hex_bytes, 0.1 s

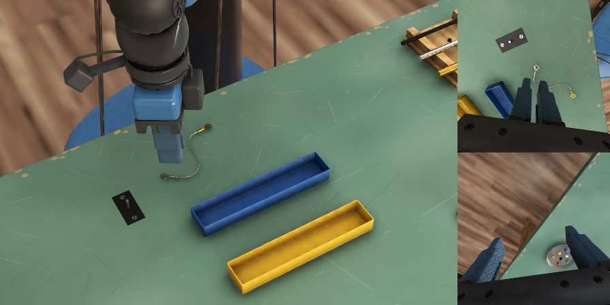R -417 575 599, 0 100 0, 96 0 -27, 94. L -84 672 605, 3 100 -1, 7 0 100, 13. Camera 733, -2 75 66, 100 2 0

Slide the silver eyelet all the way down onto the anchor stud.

8008008008008008000007F78038507FA7D3819DCB
